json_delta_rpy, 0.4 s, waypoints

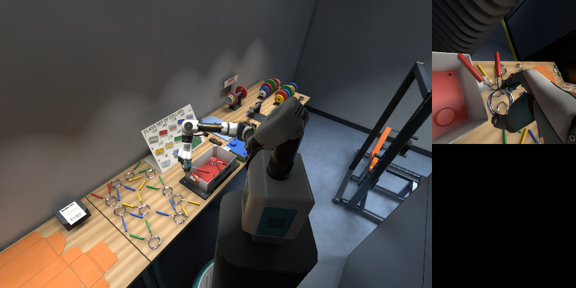R 352 -407 161, 13 4 -99, -15 99 2, 53, tips 15 13 124, 24 81 125, 6 80 125, -10 42 56, -22 42 51. Base. Camera 167 468 1099, 3 -76 -65, -100 -8 5

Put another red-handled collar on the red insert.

{"arm": {"position": {"x": -1.7, "y": -1.0, "z": 0.5}, "rotation": {"roll": 0.1, "pitch": 0.0, "yaw": 0.0}, "grip": 0.40, "thumb": {"thumb_x": 2.1, "thumb_y": 31.0, "thumb_z": -7.1}, "index": {"index_x": -1.9, "index_y": -16.3, "index_z": -2.2}, "middle": {"middle_x": -0.1, "middle_y": -16.5, "middle_z": -4.1}, "ring": {"ring_x": -0.2, "ring_y": 0.2, "ring_z": -0.3}, "little": {"little_x": 0.7, "little_y": -0.8, "little_z": 0.6}}, "base": {"forward": -22.5, "left": -36.2, "turn_left": -2.6}}
